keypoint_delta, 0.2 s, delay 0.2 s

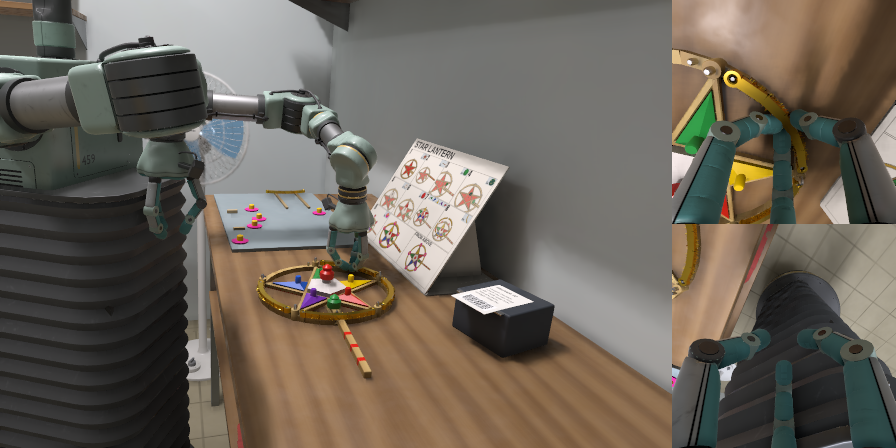R -271 269 846, 0 100 0, -96 0 -28, 31, tips 0 -24 147, 20 12 146, -21 12 146. L 56 396 1048, 4 99 10, 40 -11 91, 6, tips 0 15 146, 7 -6 143, -7 -6 143. Base. Camera 418, 2 28 96, 100 -6 0

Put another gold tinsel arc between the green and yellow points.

R500500500501500500501500500i500500500m500500500 L500490500506499514494502487t500508500i509496501m491496501 B500500500
